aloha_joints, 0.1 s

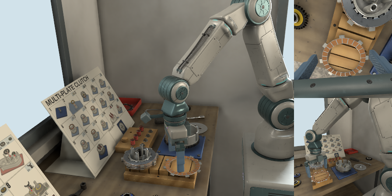R joints -20 15 22 117 -7 49 23, 383 265 897, 0 0 -100, 39 -92 0, 110. Torso joints 413. Base. Camera 230 1056 1402, 27 -90 -35, -96 -26 -6
[-0.353, 0.266, 0.382, 2.039, -0.128, 0.864, 0.403, 1.00, 0.413, 0.000, 0.000, 0.000]

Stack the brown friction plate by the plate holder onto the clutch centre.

[-0.354, 0.272, 0.380, 2.037, -0.130, 0.860, 0.407, 1.00, 0.413, 0.000, 0.000, 0.000]
